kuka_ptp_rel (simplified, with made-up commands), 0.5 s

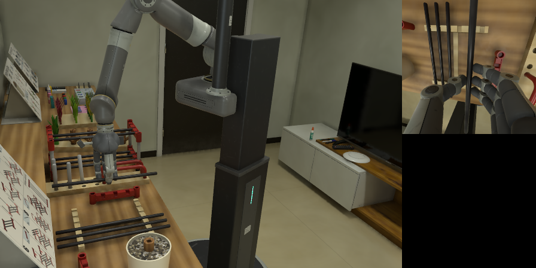R joints -68 53 1 111 28 20 58, 191 467 155, -15 8 -99, 89 -43 -17, 8, tips 0 -16 176, 30 15 178, 0 16 178, -30 15 178. Torso joints 948. Base. Camera -872 1225 846, 59 -72 -36, -75 -65 6

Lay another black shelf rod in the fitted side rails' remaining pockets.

PTP_REL {A1 12.21, A2 -4.13, A3 -1.32, A4 1.76, A5 -5.39, A6 5.18, A7 -9.99}
GRIP(0.0)
